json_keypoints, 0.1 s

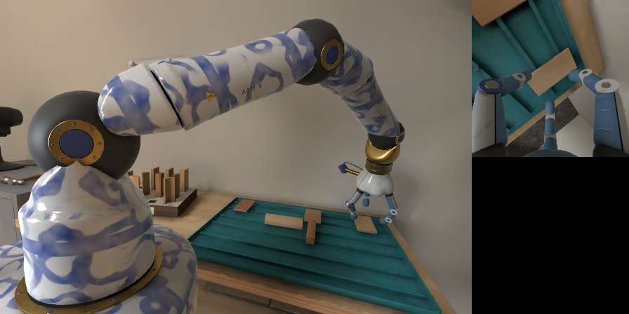R 608 -400 63, 38 0 -93, 46 -87 19, 69, tips 0 -42 147, 37 21 147, -36 21 147. Base. Camera -142 -261 314, 93 34 -15, 35 -94 3
{"arm": {"points": [562.7, -399.9, 174.3, 587.4, -361.3, 54.8, 628.3, -438.2, 71.4], "thumb": [0.0, -42.3, 146.7], "index": [37.1, 21.0, 147.0], "middle": [-36.5, 21.0, 147.0]}, "base": [0.0, 0.0, 0.000]}

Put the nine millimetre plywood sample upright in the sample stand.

{"arm": {"points": [562.8, -398.2, 154.9, 587.8, -359.5, 35.5, 628.1, -437.0, 51.9], "thumb": [0.0, -42.4, 146.7], "index": [37.3, 21.0, 146.9], "middle": [-36.6, 20.9, 147.0]}}
